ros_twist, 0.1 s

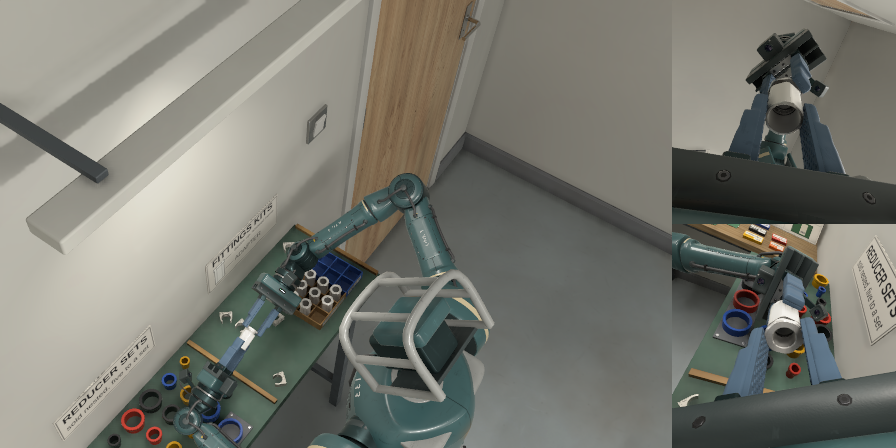R 443 -18 219, 1 94 -34, 82 19 54, 30. L 444 31 200, -1 -94 34, 9 34 94, 29. Base. Camera -111 683 1764, 29 -55 -78, -83 -55 8

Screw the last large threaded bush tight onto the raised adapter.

right_twist: {linear: {x: 0.004, y: -0.002, z: -0.007}, angular: {x: 0.06, y: 0.07, z: -0.03}}
right_gripper: {position: 0.042}
left_twist: {linear: {x: 0.000, y: 0.000, z: 0.000}, angular: {x: 0.00, y: 0.00, z: 0.00}}
left_gripper: {position: 0.025}
cmd_vel: {linear: {x: 0.000, y: 0.000}, angular: {z: 0.00}}
